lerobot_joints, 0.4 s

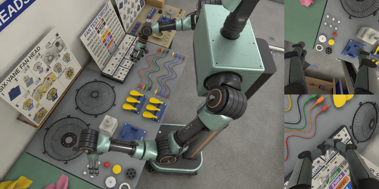R joints -16 40 96 61 -62 -41, 400 -362 939, 27 35 -90, 74 53 42, 0, tips 0 -10 142, 12 -6 141, -12 10 147. L joints 25 17 88 16 -114 90, 530 340 1079, 0 0 -100, 0 -100 0, 126, tips 0 75 145, 12 -74 147, -12 -74 147. Torso joints 931. Base. Camera 356 581 2070, -1 -51 -86, -100 -5 5
{"right_j1.pos": -16.3, "right_j2.pos": 40.4, "right_j3.pos": 96.0, "right_j4.pos": 61.3, "right_j5.pos": -62.1, "right_j6.pos": -40.9, "right_grip.pos": 0, "right_thumb_x.pos": 0.0, "right_thumb_y.pos": -10.1, "right_thumb_z.pos": 142.3, "right_index_x.pos": 11.5, "right_index_y.pos": -6.3, "right_index_z.pos": 140.7, "right_middle_x.pos": -11.5, "right_middle_y.pos": 10.2, "right_middle_z.pos": 146.8, "left_j1.pos": 25.1, "left_j2.pos": 16.7, "left_j3.pos": 88.5, "left_j4.pos": 16.5, "left_j5.pos": -113.7, "left_j6.pos": 89.5, "left_grip.pos": 100, "left_thumb_x.pos": 0.0, "left_thumb_y.pos": 75.1, "left_thumb_z.pos": 145.4, "left_index_x.pos": 11.5, "left_index_y.pos": -74.1, "left_index_z.pos": 146.5, "left_middle_x.pos": -11.5, "left_middle_y.pos": -74.1, "left_middle_z.pos": 146.5, "t1.pos": 930.5, "forward.pos": 0.0, "left.pos": 0.0, "turn_left.pos": 0.0}

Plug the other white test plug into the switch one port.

{"right_j1.pos": -24.8, "right_j2.pos": 47.9, "right_j3.pos": 105.3, "right_j4.pos": 36.3, "right_j5.pos": -50.4, "right_j6.pos": -54.5, "right_grip.pos": 0, "right_thumb_x.pos": 0.0, "right_thumb_y.pos": 13.8, "right_thumb_z.pos": 128.8, "right_index_x.pos": 11.5, "right_index_y.pos": -17.9, "right_index_z.pos": 133.4, "right_middle_x.pos": -11.5, "right_middle_y.pos": -20.8, "right_middle_z.pos": 128.8, "left_j1.pos": 25.1, "left_j2.pos": 16.7, "left_j3.pos": 88.5, "left_j4.pos": 16.5, "left_j5.pos": -113.7, "left_j6.pos": 89.5, "left_grip.pos": 100, "left_thumb_x.pos": 0.0, "left_thumb_y.pos": 75.2, "left_thumb_z.pos": 145.4, "left_index_x.pos": 11.5, "left_index_y.pos": -74.1, "left_index_z.pos": 146.5, "left_middle_x.pos": -11.5, "left_middle_y.pos": -74.1, "left_middle_z.pos": 146.5, "t1.pos": 930.5, "forward.pos": 0.0, "left.pos": 0.0, "turn_left.pos": 0.0}
